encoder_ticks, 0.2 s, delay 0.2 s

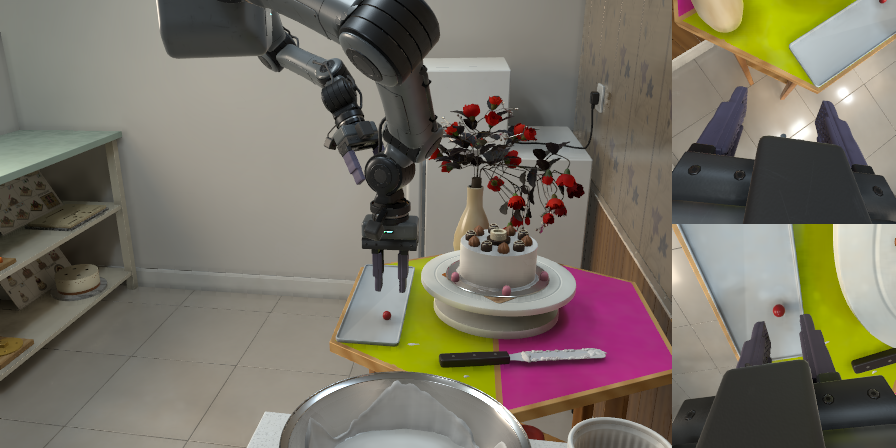R joints 66 50 -117 114 -52 -32 72, 289 -243 76, 0 0 -100, 97 -25 1, 32. L joints 6 60 -52 132 -30 -35 49, 299 110 183, 32 -53 -78, -85 -52 0, 70. Torso joints 642. Base. Camera 150 -1261 553, 4 94 -33, 100 -5 -3
2802,2613,717,3345,1451,1689,2869,32,2117,2730,1457,3552,1706,1648,2611,70,642,0,0,2048

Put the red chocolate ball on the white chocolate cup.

2763,2603,709,3308,1502,1676,2829,32,2117,2730,1457,3552,1706,1648,2610,70,642,0,0,2048
